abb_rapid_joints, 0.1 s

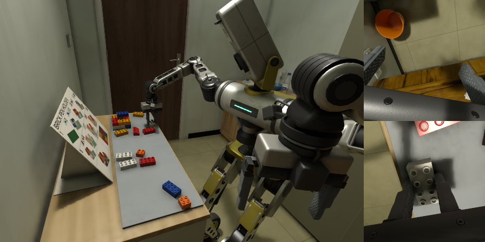R joints 65 119 -86 118 -88 68 -80, 203 -518 827, 0 0 -100, 98 -20 0, 31. L joints 129 59 -103 99 -66 107 -90, 400 300 1075, 0 0 -100, -75 66 0, 110. Torso joints 333. Base. Camera 677 380 1331, -55 -71 -43, -81 59 6
T_ROB_R: MoveAbsJ [64.7,119.0,-86.2,117.9,-87.6,68.0,-79.9], vmax, fine, tool0;
T_ROB_R: g_MoveTo 30.7;
T_ROB_L: MoveAbsJ [129.4,59.0,-103.2,99.3,-66.3,107.3,-90.0], vmax, fine, tool0;
T_ROB_L: g_MoveTo 110.0;
Set_torso [333.3];
Set_base [0.0,0.0,0.0];

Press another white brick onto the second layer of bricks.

T_ROB_R: g_MoveTo 0.0;
